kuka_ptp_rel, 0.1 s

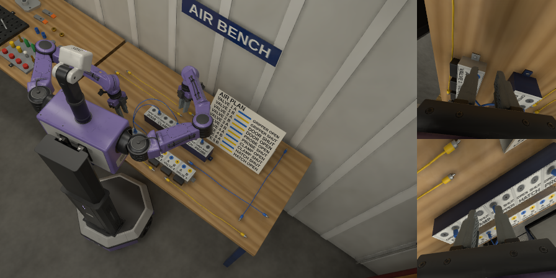R joints 94 46 78 87 -30 -126 -65, 478 -250 155, -40 -6 -92, -44 -87 24, 30. L joints 89 42 77 130 -71 -74 14, 312 26 119, -12 -30 -95, 99 -8 -10, 30. Torso joints 823. Base. Camera -434 -659 1657, 47 12 -87, 43 -90 11

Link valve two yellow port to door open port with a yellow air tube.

R: PTP_REL {A1 0.40, A2 -1.48, A3 -1.15, A4 -0.30, A5 -2.09, A6 1.01, A7 3.28}
L: PTP_REL {A1 0.86, A2 -1.49, A3 -1.07, A4 -3.45, A5 3.55, A6 -3.78, A7 -1.88}
